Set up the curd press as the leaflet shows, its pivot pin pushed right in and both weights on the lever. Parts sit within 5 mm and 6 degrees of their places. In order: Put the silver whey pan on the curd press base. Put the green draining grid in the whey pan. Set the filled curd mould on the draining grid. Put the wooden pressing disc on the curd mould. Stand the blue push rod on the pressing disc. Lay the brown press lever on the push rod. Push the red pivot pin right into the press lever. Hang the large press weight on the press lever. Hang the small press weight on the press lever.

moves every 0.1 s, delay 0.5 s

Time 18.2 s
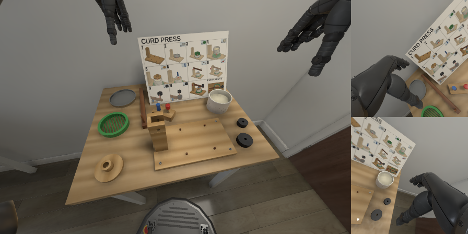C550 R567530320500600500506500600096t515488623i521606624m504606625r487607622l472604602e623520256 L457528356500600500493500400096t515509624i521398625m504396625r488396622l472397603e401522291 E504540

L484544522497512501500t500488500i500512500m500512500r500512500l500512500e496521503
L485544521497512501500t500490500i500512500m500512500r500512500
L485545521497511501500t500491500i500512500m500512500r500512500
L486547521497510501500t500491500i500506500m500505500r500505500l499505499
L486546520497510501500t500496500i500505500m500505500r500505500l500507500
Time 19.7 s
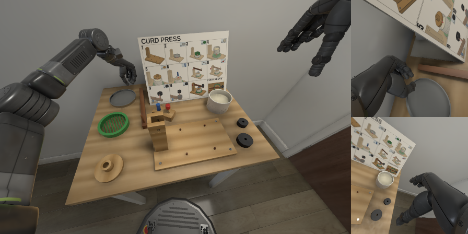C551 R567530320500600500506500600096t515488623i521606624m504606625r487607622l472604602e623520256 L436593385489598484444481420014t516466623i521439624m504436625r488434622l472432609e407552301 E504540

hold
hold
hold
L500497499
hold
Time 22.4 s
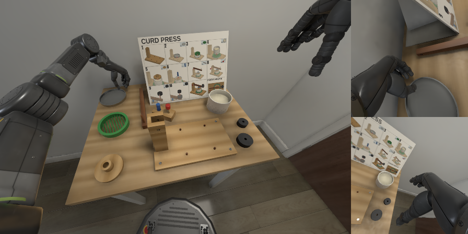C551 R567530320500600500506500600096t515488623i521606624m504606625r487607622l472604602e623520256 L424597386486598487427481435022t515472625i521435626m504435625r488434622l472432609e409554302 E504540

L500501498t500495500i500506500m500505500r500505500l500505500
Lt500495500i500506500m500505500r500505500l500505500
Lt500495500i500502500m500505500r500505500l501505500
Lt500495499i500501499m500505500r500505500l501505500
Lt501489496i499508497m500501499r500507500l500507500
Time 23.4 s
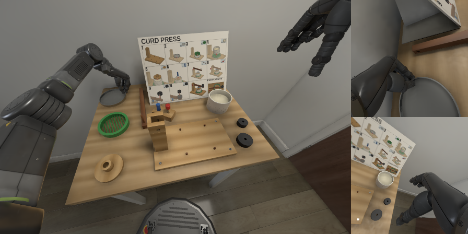C551 R567530320500600500506500600096t515488623i521606624m504606625r487607622l472604602e623520256 L424604386486598487427481435000t515461625i521447626m504447626r488448622l473446609e409557302 E504540

L509476494501498500500t507457472
L516466489501496500500e485487493
L521459484501494500500r500504498e484484492
L526455481501493500500e487483493
L529453480501492499500e491483494
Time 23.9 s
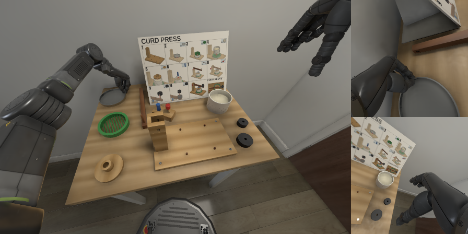C551 R567530320500600500506500600096t515488623i521606624m504606625r487607622l472604602e623520256 L424604385486598487427481435000t515458624i522448626m505448624r487451622l472451609e408556301 E504540

L530455480500492499500e496483496
L530455480501492499500e499481498
L532460478501491500500e501482499
L535465475501490500500t505457472i496530484e502484499
L540471472501489499500e504485500
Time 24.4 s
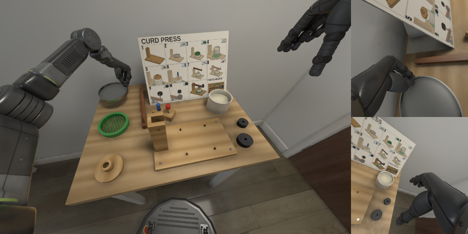C551 R567530320500600500506500600096t515488623i521606624m504606625r487607622l472604602e623520256 L434585379487598488433483427000t516458624i522447626m506448624r488454621l472451609e400549297 E504540

L543476470501488499500
L545481469501487499500
L545483469501487499500
L545483469501487499500
L545483468501487499500
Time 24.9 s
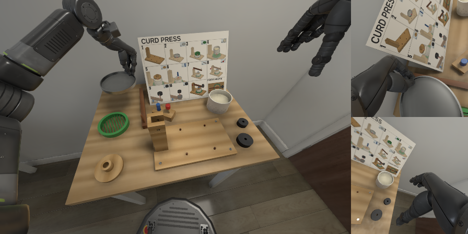C551 R567530320500600500506500600096t515488623i521606624m504606625r487607622l472604602e623520256 L452565368490599489446485417000t516458624i522447626m506448624r488454621l472451609e400540295 E504540

L545484469501487499500e527481508
L546484468501487499500e530479507
L545488468502487499500e535479507
L544494469502487499500e537482506
L542505471501488499500
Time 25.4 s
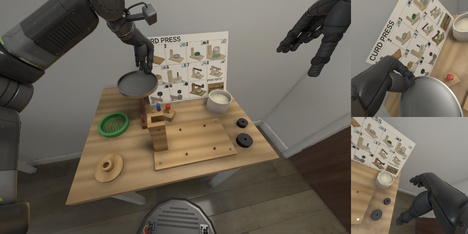C550 R567531320500600500506500600096t515488623i521606624m504606625r487607622l472604602e623521256 L476556353494599490466489406000t516458624i522447626m506448624r488454621l472451609e407533299 E504540

L537517474500490499500
L528532480500492499500
L520543485500494499500
L515549488500495499500e515519508
L512552489500496499500
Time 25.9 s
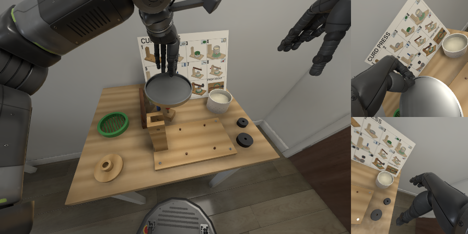C551 R567530320500600500506500600096t515488623i521606624m504606625r487607622l472604602e623520256 L500551337498600493489493401000t516458624i522448626m506448624r488454621l472451609e425523302 E504540

L511550490500497500500
L509545492500497500500
L507535494
L504523495500499499500
L502511497
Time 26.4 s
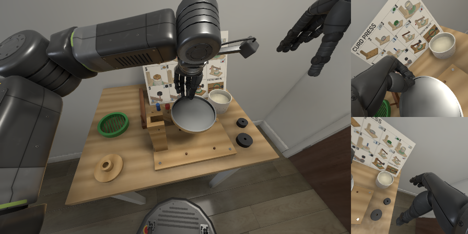C551 R567530320500600500506500600096t515488623i521606624m504606625r487607622l472604602e622520256 L512568329499600494501494400000t516458624i522448626m506448624r488454621l472451609e433529306 E504540

L500503498500499500500t504457473m499509496r501504498
hold
hold
hold
hold
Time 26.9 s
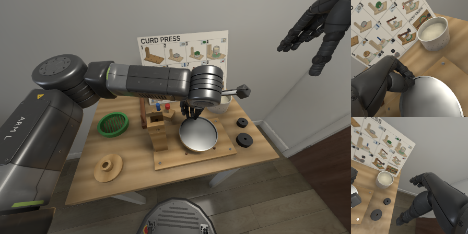C551 R567530320500600500506500600096t515488623i521606624m504606625r487607622l472604602e622520256 L517590325500600494505494400000t516458624i522448626m506448624r488454621l472451609e439541309 E504540

hold
L498499500i496531483m501508496
hold
hold
hold
L497500499502500498500
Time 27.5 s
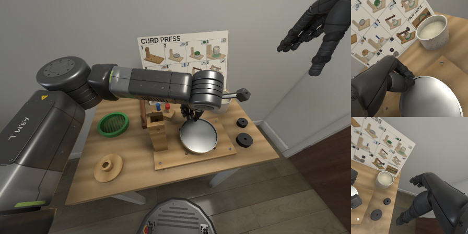C551 R567530320500600500506500600096t515488623i521606624m504606625r487607622l472604602e622520256 L517591325500600494506494400000t516458624i522447626m504449624r488454621l472451609e439541309 E504540

L495502499503500497500
L495506498e493502500
L497508498501500498500e497502500
L499508497
L499506497
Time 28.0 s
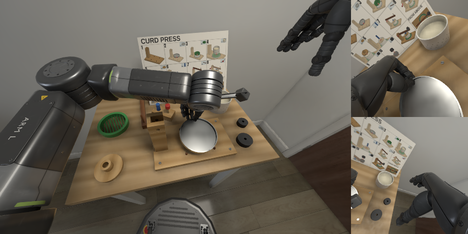C551 R567530320500600500506500600096t515488623i521606624m504606625r487607622l472604602e622520256 L517591326501600495506495400000t516458624i522448626m505449624r488454621l472451609e438541309 E504540

L499505497499500500500
L499506499498500500500
L499507500497500500500
L499506501497500500500
L499504502498500499500
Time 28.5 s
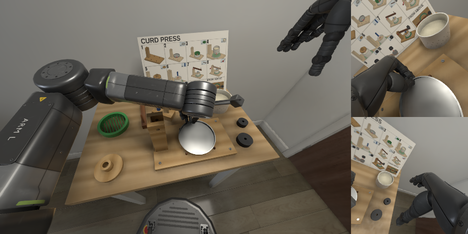C551 R567530320500600500506500600096t515488623i521606624m504606625r487607622l472604602e622520256 L516595325504600498506498400000t516458624i522448626m505448624r488454621l472451609e436542309 E504540

L499502501499500499500
hold
hold
L498501499t502466482i497525488m500506497r501503499
L498501499500499501500t500488496i499509497m500502499r500501500
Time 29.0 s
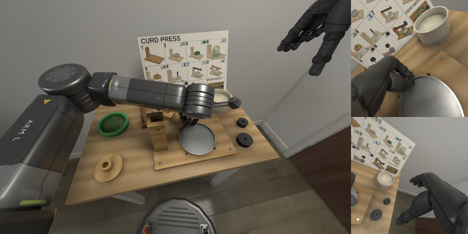C551 R567530320500600500506500600096t515488623i521606624m504606625r487607622l472604602e622520256 L516599325504600493506493400000t516458624i522447626m505448624r488454621l472451609e436545309 E504540

Lt500501500i500499500m500499500r500499500l500499500
L498501499t500501500i500499500m500499500l500498500
L498501499t500502499i500498500m500498500r500498500l500497500
L498501499500500500500t500502499i500497500m500497500r500497500l500497500
L499498499t499505499i500490500m500494500r500492500l500494500
L499493498t499511500i500485498m500489500r500486501l500486500
L497484499t499512500i500484498m500490500r500489500
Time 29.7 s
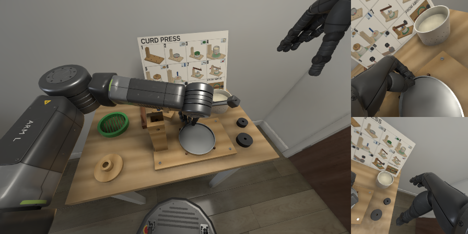C551 R567530320500600500506500600096t515488623i521606624m504606625r487607622l472604602e622520256 L516599326504600493506493400000t516460625i522446627m504447625r487453621l472450609e436545309 E504540

L494478500501501500500t499502501i500499499m500498501r500494500l501495500
L486474502t500503500i499500500m500497500r500493500l501495500
L476472503502501500500t500503500i499500500m500496500r500492500l500494500
L465473506502501500500e465484491
L457476508502501500500
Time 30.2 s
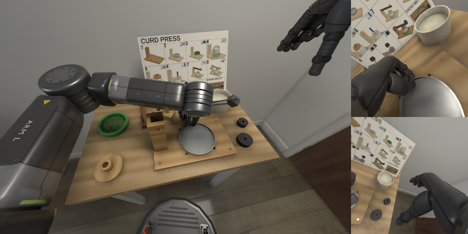C551 R567530320500600500506500600096t515488623i521606624m504606625r487607622l472604602e622520256 L516597325504600493506492401015t515468624i521437626m504438624r487442622l472439609e435544309 E504540

L452480509502501500500
L451486509
L449491510502501501500
L448496510502501501500
L448500509502501501500e454505473
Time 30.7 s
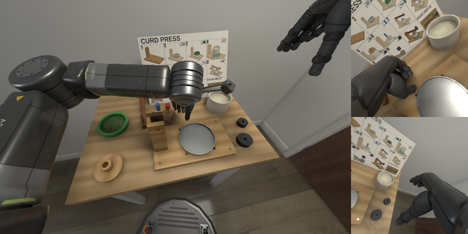C550 R567530320500600500506500600096t515488623i521606624m504606625r487607622l472604602e622520256 L504584328504600495505495400027t515474624i521432625m504432625r488432621l472430609e421537305 E504540

L448502509502501501500
L449505509502501501500
L449508509502501501500
L450512509502501501500
L451515509502501501500
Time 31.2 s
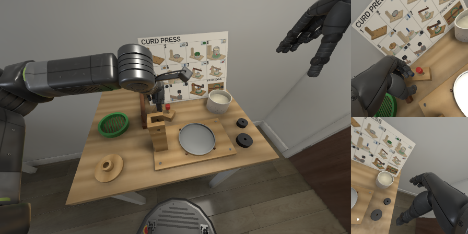C550 R567531320500600500506500600096t515488623i521606624m504606625r487607622l472604602e623521256 L478580333503600499503498400028t515475624i521432625m504432625r487431621l472429609e397539294 E504540

L452517509502501501500e474511466
L453517509502501501500e477508466
L457515508502501501500
L462513507
L473510505501500500500
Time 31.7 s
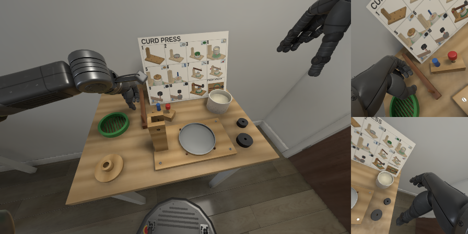C550 R567530320500600500506500600096t515488623i521606624m504606625r487607622l472604602e623521256 L452584338502600502501502400028t515475624i521432625m504432625r487431621l472429609e378546276 E504540

L484505503501500500500
L494501501
hold
L500499499
hold
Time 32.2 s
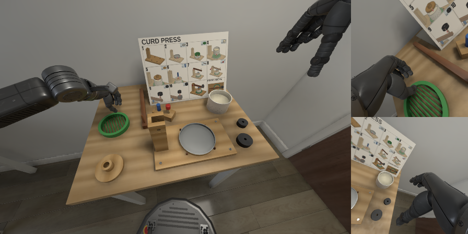C550 R567531320500600500506500600096t515488623i521606624m504606625r487607622l472604602e623521256 L429593343500600505499505400028t515475624i521432625m504432625r487431621l472429609e370550262 E504540

hold
hold
L501499499
L502499499
L502499499
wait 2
L500501498
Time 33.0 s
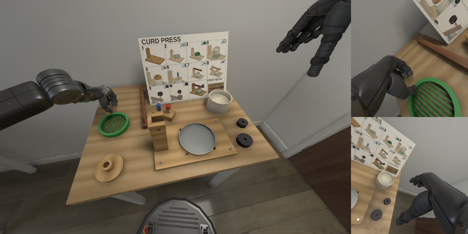C550 R567531320500600500506500600096t515488623i521606624m504606625r487607622l472604602e623521256 L426594344500600505499505400028t515475624i521432625m504432625r487431621l472429609e369551261 E504540

L500505498
L500510498
L500514499t500498500i500503500m500502500r500502500l500503500
L500515499t500496500i500505500m500504500r500504500l500505500
L500513499r500504500l500505500
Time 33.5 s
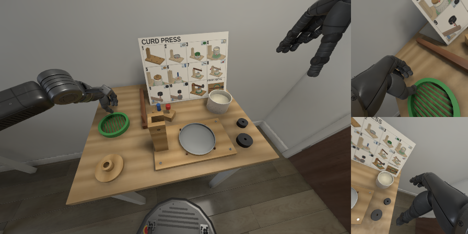C550 R567531320500600500506500600096t515488623i521606624m504606625r487607622l472604602e623521256 L427594343500600505499505400028t515475624i521432625m504432625r487431621l472429609e369551261 E504540

L501509499t500496500i500505500m500504500r500504500l501505500
L501505499t500497500i500505500m500504500r500504500l501505500
Lt500497500i500505500m500504500r500504500l500505500
L500499499t500497500i500505500m500504500r500504500l500505500
Lt500497500i500505500m500504500r500504500l500505500
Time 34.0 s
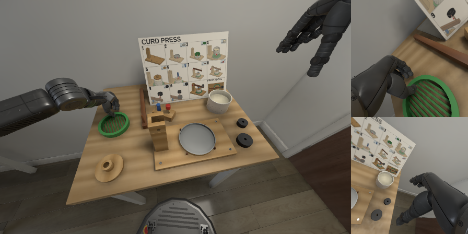C550 R567531320500600500506500600096t515488623i521606624m504606625r487607622l472604602e623521256 L427601343500600505499505400021t515471624i521436625m504435625r488435621l472434609e369553261 E504540

Lt500497500i500506500m500504500r500504500l500505500
Lt500501500i500501499m500504500r500504500l500505500
Li500500499m500504500r500504500l500504500
Lm500504500r500505500
L501497499m500504500r500505500
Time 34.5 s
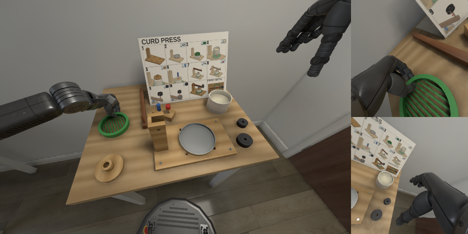C550 R567531320500600500506500600096t515488623i521606624m504606625r487607622l472604602e623521256 L427603343500600505499505400011t515467624i521443626m504441625r488441621l472441609e369553261 E504540

L501494499t500499500m500502500
L505487498t502482495i500508497m500503498
L511478497501501500500t504466485i499517493m500507496
L519468495501502500500t506457475i499523489m500511493
L526461493501503500500t505459477m501512493e507487514
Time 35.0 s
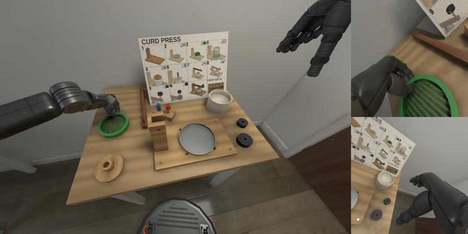C550 R567531320500600500506500600096t515488623i521606624m504606625r487607622l472604602e623521256 L427603343500600505499505400009t515469624i521443625m504446625r487447621l472447609e369553261 E504540

L532456492501504500500i499526487m501515492r500501500l500502500e511482519
L535455492500504500500
L535455492500503500500t504462478
L535457491500503500500t504460477r501506497
L536456491501504499500
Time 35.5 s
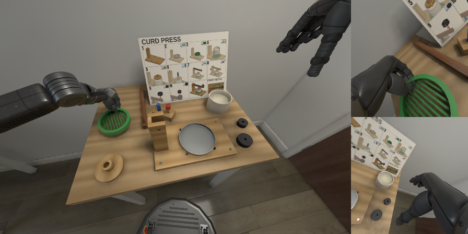C550 R567530320500600500506500600096t515488623i521606624m504606625r487607622l472604602e623521256 L434590342501600507497507400003t516462623i520443625m503445625r487449621l472447609e371550264 E504540

L536456491501504500500i497524487m496517490r501506497
L537459491501504500500e525473522
L540464490501504500500
L543471489501505499500i498526487m502514493r501502500
L548479488501505499500
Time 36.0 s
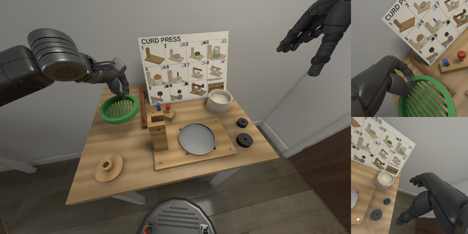C550 R567530320500600500506500600096t515488623i521606624m504606625r487607622l472604602e623520256 L453567338501600508490508401004t517463623i522445625m509445625r488451621l472449609e379540277 E504540

L551487488501505499500
L554493488501506500500i499527486e541483521
L554498487501506500500e541484518
L554501487501506499500e542487516
L549508488501505499500e539494515
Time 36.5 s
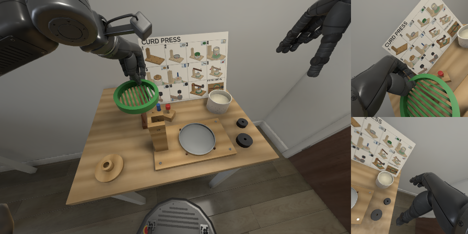C550 R567531320500600500506500600096t515488623i521606624m504606625r487607622l472604602e623521256 L475551333502600509482510402003t517463623i520444625m502447625r488453621l472449609e394528289 E504540

L542518489501504499500
L533530491501504499500
L525541493t502461477m503514492r499500500
L520548495500502500500
L517551495500502500500
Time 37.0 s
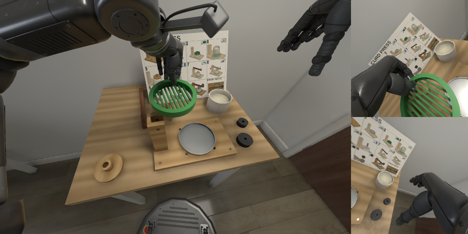C551 R567530320500600500506500600096t515488623i521606624m504606625r487607622l472604602e622520256 L503550327503599511473511405003t517463623i520444625m502447625r489453621l472449609e416520298 E504540

L515549496501502499500i499527485r500499500e514525510
L513544496501502499500e514520507
L510534496
L506522497r501502499
L502512498
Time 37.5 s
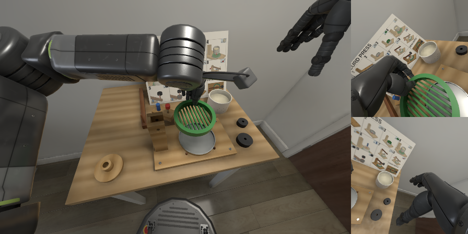C551 R567530320500600500506500600096t515488623i521606624m504606625r487607622l472604602e622520256 L516570324504599511468512406003t516463623i520444625m501447625r488453621l472449609e426527304 E504540

Lm504515491
hold
hold
hold
Lt501461478m500514492
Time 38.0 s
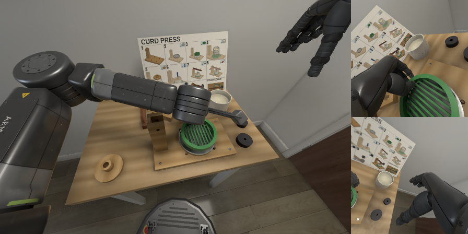C550 R567531320500600500506500600096t515488623i521606624m504606625r487607622l472604602e622520256 L522589323505599512466513407003t516463623i520444625m501447625r488452621l472449609e432537308 E504540

L498498500
hold
L498499500t501460477i498525487m496513493
hold
Lm497514492r500502499
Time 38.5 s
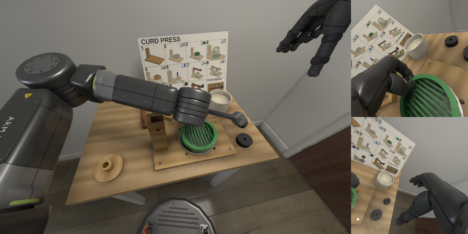C550 R567531320500600500506500600096t515488623i521606624m504606625r487607622l472604602e622520256 L522589323505599512466513407003t517464623i521444625m506447625r488452621l472449609e433538308 E504540

Li498526486m501516491
L499500499499500500500
L500502499497500500500t503461478m504516491
L500505499495500500500
L500507499496500500500
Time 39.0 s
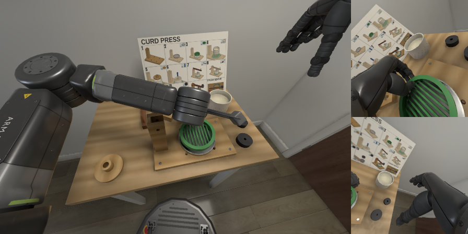C550 R567531320500600500506500600096t515488623i521606624m504606625r487607622l472604602e622520256 L522589324505599512466513407004t515464623i521444625m503446625r488451621l472449609e432538308 E504540

L499507498498501500500m500515491
L498504496
L498502496499500500500
L498501497498499501500m497514492
L499502499497500501500
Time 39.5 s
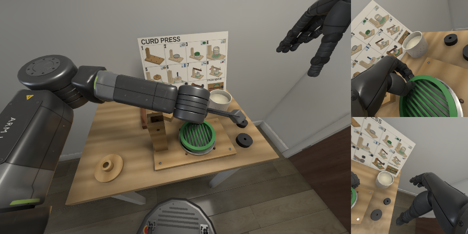C550 R567531320500600500506500600096t515488623i521606624m504606625r487607622l472604602e622520256 L522592323505600507466508406004t515464624i521445625m506446625r488451621l472449609e432540308 E504540

L500502500497500501500
L500503501497500501500m502516491
L500503501497500501500
L500504501
L500503501
